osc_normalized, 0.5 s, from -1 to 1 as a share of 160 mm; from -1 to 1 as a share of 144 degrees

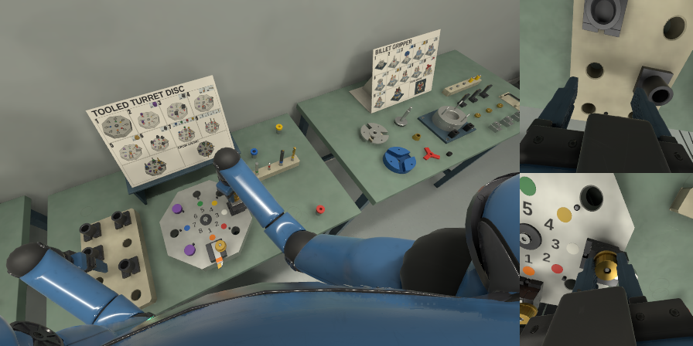R 490 4 949, 0 0 -100, 67 -74 0, 29. L 315 488 931, 0 0 -100, 25 -97 0, 74. Base. Head -11 58. Camera 99 -13 1718, 52 -10 -85, -20 -98 0

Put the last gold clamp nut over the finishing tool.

[0.000, 0.001, 0.000, 0.001, -0.002, -0.436, 0.57, 0.000, 0.000, 0.000, 0.000, 0.000, 0.000, -0.58, 0.000, 0.000, 0.000, 0.000, 0.000]
